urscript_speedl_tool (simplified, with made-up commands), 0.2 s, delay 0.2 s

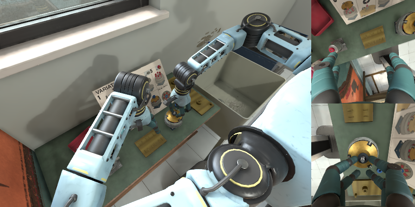R 110 589 433, 0 100 -1, -61 0 79, 22, tips 19 -19 131, 19 19 131, -19 14 130, -19 -14 130. L -54 488 265, 0 100 0, 95 0 32, 112, tips 19 67 131, 19 -66 131, -19 -66 131, -19 66 131. Base. Camera 684, 1 78 63, 100 -1 0

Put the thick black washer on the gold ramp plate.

right: speedl(in_tool([0.000, 0.000, 0.000, 0.00, 0.00, 0.00]), a=5)
right: rq_move(180)
right: set_thumb([0.000, -0.011, 0.000])
right: set_index([0.000, 0.011, 0.000])
right: set_middle([0.000, 0.032, 0.004])
right: set_ring([0.000, -0.031, 0.004])
left: speedl(in_tool([0.000, 0.000, 0.000, 0.00, 0.00, 0.00]), a=5)
left: rq_move(0)
left: set_thumb([0.000, 0.000, 0.000])
left: set_index([0.000, 0.000, 0.000])
left: set_middle([0.000, 0.000, 0.000])
left: set_ring([0.000, 0.000, 0.000])
set_base([0.000, 0.000, 0.00])
